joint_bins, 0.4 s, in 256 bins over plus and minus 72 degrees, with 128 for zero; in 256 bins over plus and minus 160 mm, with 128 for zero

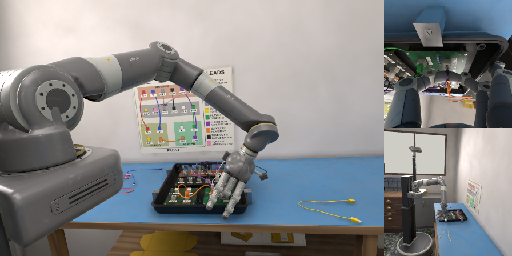R joints -5 73 -49 93 -78 -99 -61, 530 -139 46, -12 52 -85, -96 -28 -4, 1, tips 0 -14 159, 30 95 176, 0 10 160, -30 103 173. Torso joints 885. Base. Camera -128 -424 437, 85 50 -19, 49 -87 -8

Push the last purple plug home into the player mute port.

118 128 120 132 125 137 123 0 128 128 128 128 128 128 128 128 128 128 128 128 128 128 128 128
